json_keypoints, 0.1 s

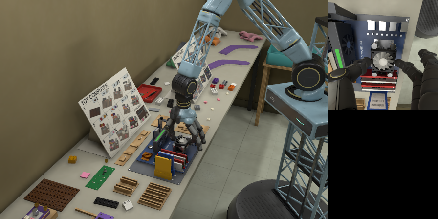R 593 -102 69, -1 0 -100, -76 65 0, 59, tips 0 -42 175, 30 95 176, 0 40 178, -30 97 175. Camera 1098 1171 1015, -27 -82 -50, -95 30 1
{"arm": {"points": [594.0, -101.5, 188.5, 623.3, -127.5, 68.5, 563.2, -76.5, 68.6], "thumb": [0.0, -42.2, 175.1], "index": [30.3, 94.9, 176.3], "middle": [0.0, 40.0, 177.8], "ring": [-30.3, 97.3, 175.1]}}

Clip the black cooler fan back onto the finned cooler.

{"arm": {"points": [594.0, -101.6, 188.4, 630.0, -133.2, 68.4, 556.7, -70.9, 68.5], "thumb": [0.0, -53.2, 175.1], "index": [30.3, 111.9, 167.3], "middle": [0.0, 49.0, 177.8], "ring": [-30.3, 113.3, 166.1]}}
